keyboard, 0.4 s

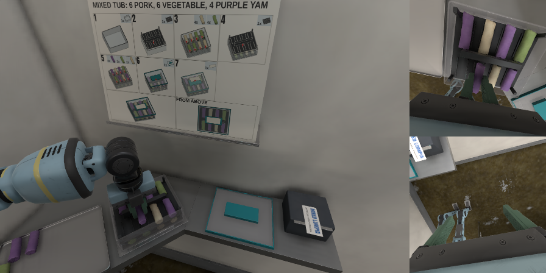R 410 363 61, 0 100 0, 97 0 -24, 110. L -191 494 327, 0 100 -1, 86 1 50, 18. Base. Head 14 35. Camera 1386, 0 57 82, 100 0 0

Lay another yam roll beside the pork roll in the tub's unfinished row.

L> d2 f27 s1 x2
